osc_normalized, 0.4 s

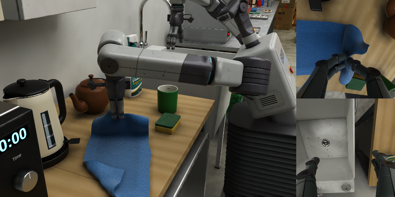R 544 42 191, 0 0 -100, 0 100 0, 126, tips 0 -75 146, 12 74 147, -12 74 147. L 516 657 92, 10 -20 -97, 42 -88 23, 0, tips 0 11 145, 12 -5 147, -12 -6 145. Camera 96 1353 501, 38 -83 -40, -91 -41 0

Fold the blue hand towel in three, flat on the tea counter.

[0.000, 0.000, 0.000, 0.000, 0.000, 0.000, -1.00, 0.000, 0.000, 0.000, 0.000, 0.000, 0.000, 0.000, 0.000, 0.000, -0.117, 0.246, -0.106, -0.133, -0.065, 0.015, 1.00, 0.000, 0.000, 0.000, 0.000, 0.000, 0.000, 0.000, 0.000, 0.000]
